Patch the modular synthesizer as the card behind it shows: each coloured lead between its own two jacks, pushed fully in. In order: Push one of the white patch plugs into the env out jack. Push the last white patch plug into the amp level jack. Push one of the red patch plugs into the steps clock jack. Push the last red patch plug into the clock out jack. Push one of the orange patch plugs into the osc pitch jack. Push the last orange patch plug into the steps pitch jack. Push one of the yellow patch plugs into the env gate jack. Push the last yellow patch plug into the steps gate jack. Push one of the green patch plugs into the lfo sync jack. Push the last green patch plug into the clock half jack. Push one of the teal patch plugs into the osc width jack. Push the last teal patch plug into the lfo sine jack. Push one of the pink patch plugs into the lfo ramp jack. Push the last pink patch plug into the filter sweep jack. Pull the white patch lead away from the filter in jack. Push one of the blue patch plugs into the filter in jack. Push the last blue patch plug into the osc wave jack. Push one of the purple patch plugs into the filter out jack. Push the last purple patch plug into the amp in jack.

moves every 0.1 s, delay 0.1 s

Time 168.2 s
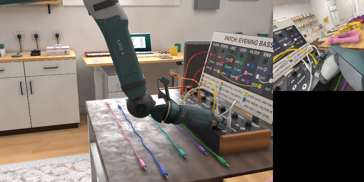C516 R559577437568538563568500427003t521534606i518558608m506545563e468481422

R500498500i500502500m500500501
R500496500t498501500i500503500m500499505
Rt498500500i500502500m500500506
Rt498500500m500500506
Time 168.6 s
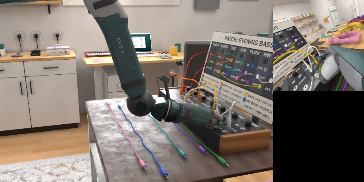C516 R559575437568537563568500427005t520533606i518561608m506544566e468480422

Rt498500500m500500506
Rm500499505
R500500500
R499493499m500500502
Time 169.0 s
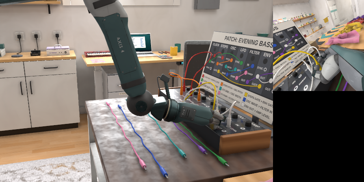C516 R559575437568537563568500427005t518533606i518562608m506543573e468480422

R497485497t500498500i500502500
R492478493497500502500
R486474488494500503500
R479474484491500505500
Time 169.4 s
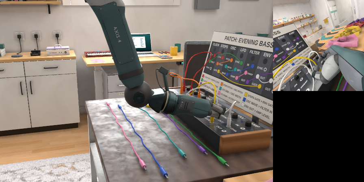C516 R557568435568540562568499427007t518531606i518563608m506544574e466473421

R475478483488499507500
R475484494486495508500
R477489509485492508500
R480493521485489508500
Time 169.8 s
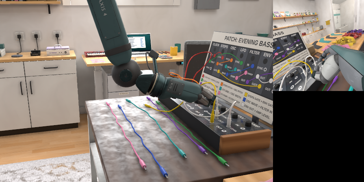C516 R546560430561556556571492430008t518531606i518564608m506544574e459457418

R483495527486488508500
R485497530487487507500
R486498532487487507500
R487499534487486507500
